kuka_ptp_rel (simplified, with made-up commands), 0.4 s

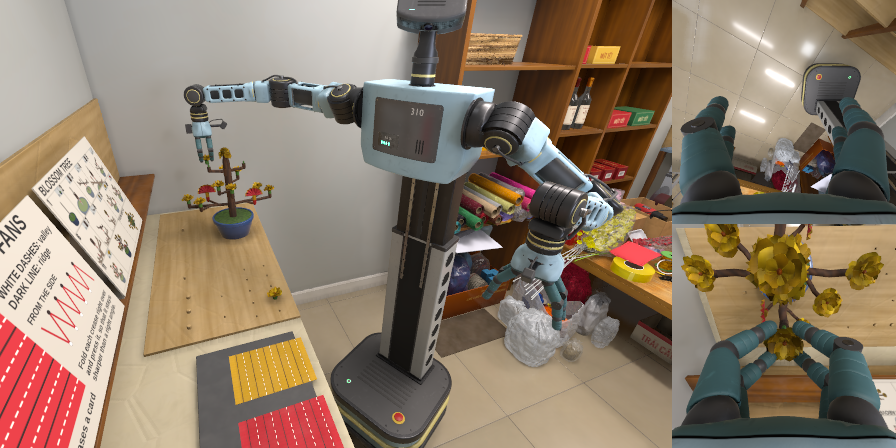R joints 59 95 -65 51 96 -87 -106, 278 -742 353, -1 0 -100, 47 89 0, 15, tips 19 -15 131, 19 17 131, -19 17 131, -19 -16 130. L joints -39 43 40 139 59 -110 102, 260 396 286, 0 0 -100, 0 -100 0, 112, tips 19 66 131, 19 -66 131, -19 -66 131, -19 66 131. Torso joints 851. Base. Camera 928 460 751, -67 -57 -47, -65 76 2

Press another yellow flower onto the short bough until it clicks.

R: PTP_REL {A1 -0.81, A2 -0.02, A3 -1.45, A4 -0.01, A5 1.46, A6 1.71, A7 -0.19}
R: GRIP(0.2)
